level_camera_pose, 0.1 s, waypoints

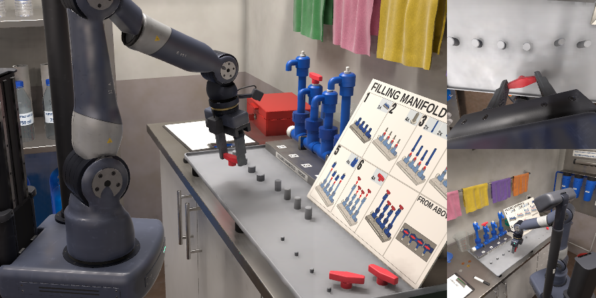R 18 470 1362, 13 99 11, 62 0 -78, 57. Base. Camera 580, 0 31 95, 100 1 0
R505617591513599511562500422057 B500500500

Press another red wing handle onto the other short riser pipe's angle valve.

R513608594514598511561500421047
